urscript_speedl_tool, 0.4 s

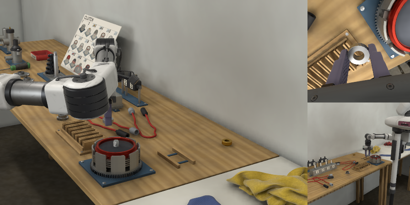R -136 536 1379, 1 100 1, 15 1 -99, 33. Base. Camera 648, 0 33 94, 100 -1 0

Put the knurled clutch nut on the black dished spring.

speedl(in_tool([0.015, 0.231, -0.024, -0.01, 0.01, -0.76]), a=5)
rq_move(202)
set_base([0.000, 0.000, 0.000])
